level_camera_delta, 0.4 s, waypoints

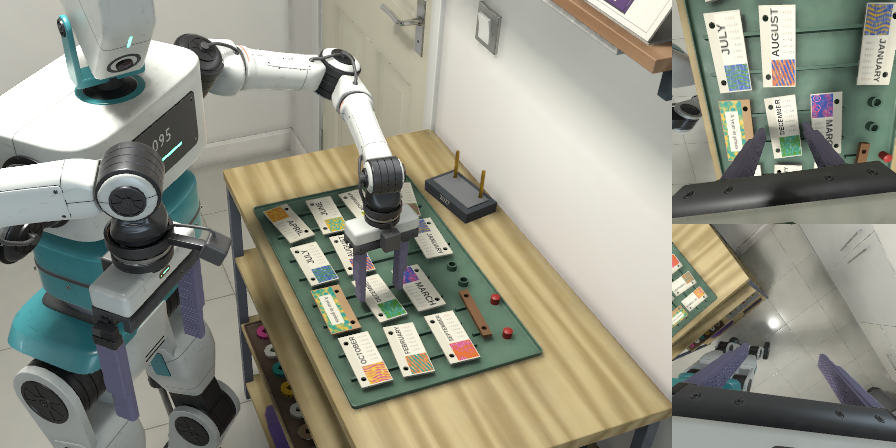R -197 744 693, 0 100 0, -41 0 -91, 128. L 87 1109 1235, 0 100 0, 91 0 42, 68. Base. Camera 1149, 0 61 79, 100 0 0

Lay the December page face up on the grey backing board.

R500500500 L501516500500501500500 B500500500
